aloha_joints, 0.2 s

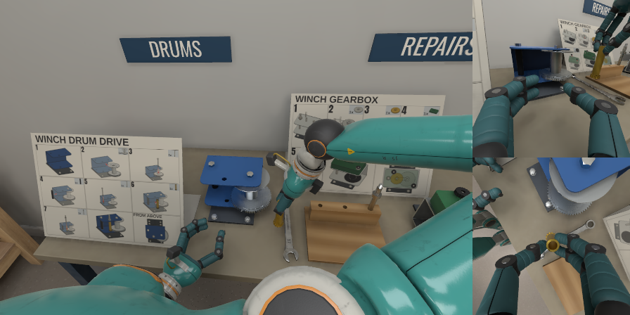R joints 106 101 -105 129 -83 51 -98, 387 -304 134, 19 23 -96, 80 -60 1, 9, tips 0 -14 145, 12 13 146, -12 11 147. L joints 17 13 -58 112 -59 -31 155, 377 -124 74, 79 -61 0, -61 -79 0, 38, tips 0 28 145, 12 -27 147, -12 -27 146. Torso joints 464. Base. Camera -11 -182 648, 75 -4 -66, -10 -99 -6
[0.298, 0.235, -1.020, 1.950, -1.024, -0.537, 2.711, 0.30, 0.000, 0.028, 0.145, 0.012, -0.027, 0.147, -0.012, -0.027, 0.146, 1.841, 1.770, -1.825, 2.249, -1.457, 0.895, -1.713, 0.07, 0.000, -0.014, 0.145, 0.012, 0.013, 0.146, -0.012, 0.011, 0.147, 0.464, 0.000, 0.000, 0.000]

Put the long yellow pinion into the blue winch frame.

[0.301, 0.236, -1.020, 1.954, -1.021, -0.539, 2.707, 0.30, 0.000, 0.028, 0.145, 0.012, -0.027, 0.147, -0.012, -0.027, 0.146, 1.928, 1.617, -1.859, 2.245, -1.439, 0.905, -1.705, 0.00, 0.000, 0.003, 0.137, 0.012, 0.000, 0.140, -0.012, -0.003, 0.141, 0.463, 0.000, 0.000, 0.000]
